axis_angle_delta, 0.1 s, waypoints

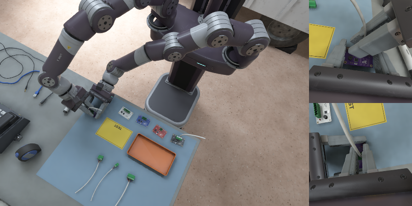R 553 -261 33, 1 54 -84, 100 -4 -1, 14. L 553 -266 18, 90 -4 -43, -4 -100 1, 59. Camera 676 59 768, -38 -12 -92, -47 88 8

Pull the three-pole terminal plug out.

right position: 0.4 0.0 2.3; rotation: 0.41 0.63 0.66 0.6; gripper: 0.7
left position: 0.0 0.1 -0.6; rotation: 0.36 0.92 -0.13 1.1; gripper: 4.7
